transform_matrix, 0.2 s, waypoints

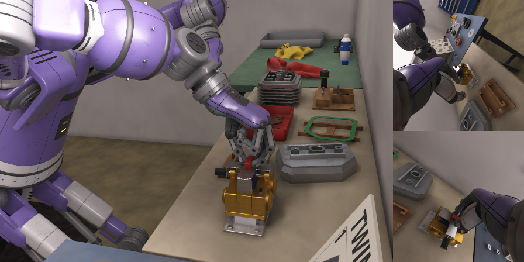R 557 -176 112, 2 -1 -100, 100 -5 2, 7, tips 15 36 123, 23 58 125, 6 58 125, -10 43 56. L 481 -23 168, 51 -2 -86, 5 100 0, 13, tips 15 -27 124, 15 -66 125, 6 -43 74, -10 -40 66. Base. Camera 664 -815 431, -28 88 -37, 96 28 -7
right matrix: 0.050 0.998 0.022 0.557 0.999 -0.050 -0.010 -0.176 -0.009 0.022 -1.000 0.112; gripper: 0.007; thumb: 0.015 0.036 0.123; index: 0.023 0.058 0.125; middle: 0.006 0.058 0.125; ring: -0.010 0.043 0.056
left matrix: -0.861 0.049 0.506 0.481 0.044 0.999 -0.022 -0.023 -0.507 0.004 -0.862 0.168; gripper: 0.013; thumb: 0.015 -0.027 0.124; index: 0.015 -0.066 0.125; middle: 0.006 -0.043 0.074; ring: -0.010 -0.040 0.066
base: 0.000 0.000 0.000

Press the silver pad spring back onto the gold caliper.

right matrix: 0.052 0.999 0.013 0.557 0.999 -0.052 -0.014 -0.177 -0.013 0.013 -1.000 0.092; gripper: 0.000; thumb: 0.016 0.049 0.119; index: 0.022 0.052 0.123; middle: 0.005 0.051 0.122; ring: -0.010 0.042 0.056
left matrix: -0.862 0.049 0.505 0.483 0.044 0.999 -0.022 -0.023 -0.506 0.004 -0.863 0.167; thumb: 0.016 -0.027 0.124; ring: -0.010 -0.040 0.065
